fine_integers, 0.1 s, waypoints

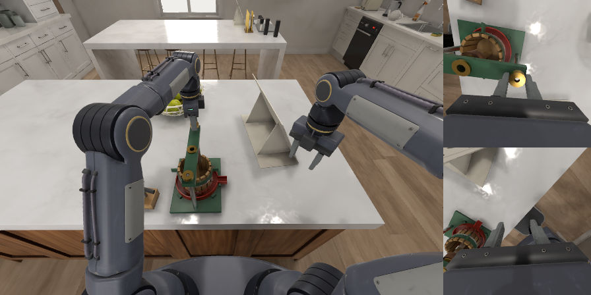R 381 -239 278, 0 0 -100, -72 -70 0, 53. L 582 103 245, 1 0 -100, 100 9 1, 32. Base. Head 0 47. Camera 53 -1 682, 68 0 -73, 0 -100 0
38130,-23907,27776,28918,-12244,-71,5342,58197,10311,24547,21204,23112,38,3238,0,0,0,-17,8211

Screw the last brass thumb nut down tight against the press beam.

38146,-23993,27753,28845,-12353,-27,5342,58106,10279,24594,29628,10520,74,0,-14,-7,-1,119,8211
